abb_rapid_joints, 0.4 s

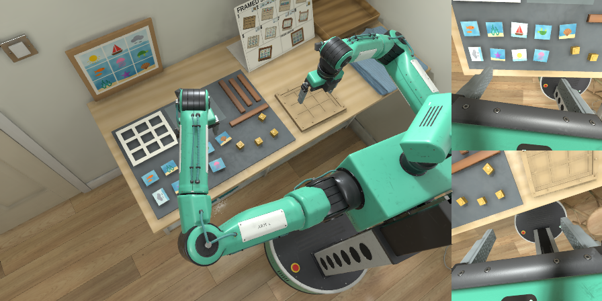R joints 95 3 -63 102 101 -115 103, 416 77 285, 0 0 -100, 0 -100 0, 110. L joints 6 104 12 109 109 -103 22, 423 520 268, 0 0 -100, 0 -100 0, 110. Torso joints 549. Base. Camera -39 648 1188, 38 -19 -91, -39 -92 3
T_ROB_R: MoveAbsJ [95.1,2.7,-63.2,101.9,101.4,-115.2,102.9], vmax, fine, tool0;
T_ROB_R: g_MoveTo 110.0;
T_ROB_L: MoveAbsJ [6.1,103.7,12.4,109.0,109.4,-102.5,21.9], vmax, fine, tool0;
T_ROB_L: g_MoveTo 110.0;
Set_torso [548.9];
Set_base [0.0,0.0,0.0];

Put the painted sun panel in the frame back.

T_ROB_R: MoveAbsJ [95.1,2.5,-63.3,101.6,101.3,-115.2,102.9], vmax, fine, tool0;
T_ROB_L: MoveAbsJ [6.3,103.5,12.2,108.8,109.2,-102.7,21.7], vmax, fine, tool0;
Set_base [3.8,61.6,3.0];
